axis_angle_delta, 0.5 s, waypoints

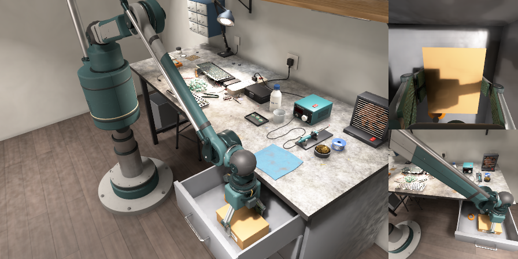R 141 -1073 629, 0 0 -100, -100 0 0, 120. Camera -294 -1604 1543, 38 73 -57, 86 -51 -9

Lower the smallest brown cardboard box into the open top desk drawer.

position: 0.1 0.1 -0.3; rotation: 0.99 -0.04 -0.14 0.1; gripper: 14.2
